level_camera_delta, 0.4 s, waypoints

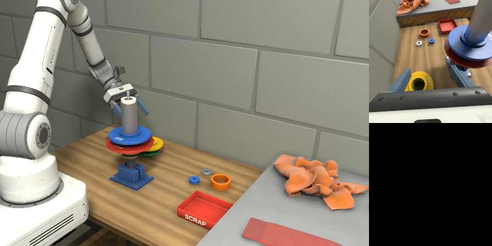R -164 473 1200, 63 62 -47, -60 0 -80, 90. Camera 643, 1 38 92, 100 -2 0

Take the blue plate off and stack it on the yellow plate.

R447458406499513499500
